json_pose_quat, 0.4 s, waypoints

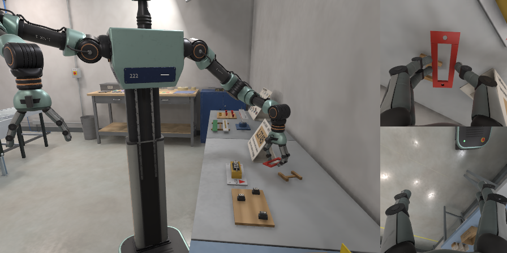R 383 -403 319, 0 0 -100, 0 100 0, 126, tips 0 -75 146, 12 74 147, -12 74 147. L 375 512 81, 0 1 -100, -98 -20 0, 41, tips 0 29 145, 12 -29 146, -12 -29 146. Base. Camera 1158 -241 534, -89 37 -27, 38 92 -1
{"right": {"position": [0.383, -0.403, 0.319], "rotation": [0.001, 0.000, -1.000, -0.001], "gripper": 0.126, "thumb": [0.000, -0.075, 0.146], "index": [0.012, 0.074, 0.147], "middle": [-0.012, 0.074, 0.147]}, "left": {"position": [0.375, 0.512, 0.081], "rotation": [0.004, -0.776, 0.631, 0.002], "gripper": 0.041, "thumb": [0.000, 0.029, 0.145], "index": [0.012, -0.029, 0.146], "middle": [-0.012, -0.029, 0.146]}, "base": [0.000, 0.000, 0.000]}

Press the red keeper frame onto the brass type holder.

{"left": {"position": [0.318, 0.411, 0.080], "rotation": [0.000, -0.933, 0.359, 0.001], "gripper": 0.026, "thumb": [0.000, 0.016, 0.141], "index": [0.012, -0.019, 0.144], "middle": [-0.012, -0.017, 0.144]}}
